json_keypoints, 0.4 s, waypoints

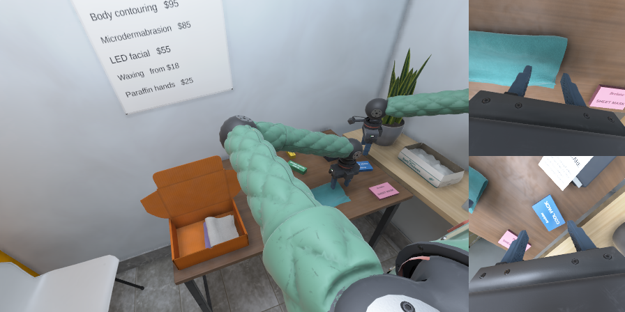R 675 -471 136, 0 0 -100, 76 -65 0, 73. L 594 -271 55, 0 2 -100, -21 -98 -2, 55. Base. Camera 100 354 856, 74 -22 -64, -38 -92 -12
{"right": {"points": [675.3, -471.1, 256.4, 639.8, -441.1, 136.4, 710.3, -501.4, 136.3]}, "left": {"points": [593.8, -272.6, 174.6, 586.3, -307.3, 54.0, 602.1, -234.3, 55.2]}, "base": [0.0, 0.0, 0.000]}

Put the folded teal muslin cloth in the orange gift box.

{"right": {"points": [676.1, -472.2, 256.9, 634.2, -448.3, 137.0, 717.1, -496.3, 136.8]}, "left": {"points": [596.1, -280.4, 167.4, 591.8, -315.6, 46.8, 599.9, -241.3, 48.0]}}
